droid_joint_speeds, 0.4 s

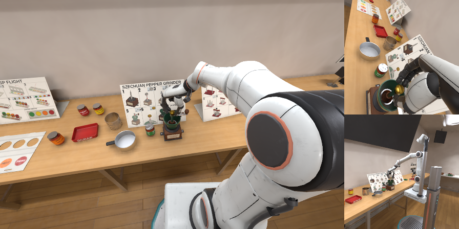R joints -3 -1 118 26 58 -94, 523 146 1017, -3 0 -100, 53 85 -2, 34, tips 21 39 176, 34 94 178, 9 94 178, -14 58 90, -31 56 81. Torso joints 487. Base. Head -1 48. Camera 19 155 1551, 67 -1 -74, -2 -100 0

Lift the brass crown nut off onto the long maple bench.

[-0.22, -0.26, 0.27, -0.32, -0.73, 1.58, 0.75, 0.000, 0.000, 0.000, 0.000, 0.000, 0.000, 0.000, 0.000, 0.000, 0.001, -0.004, 0.007, 0.002, -0.001, 0.006, 0.000, 0.000, 0.000, 0.000, 0.00, 0.00]
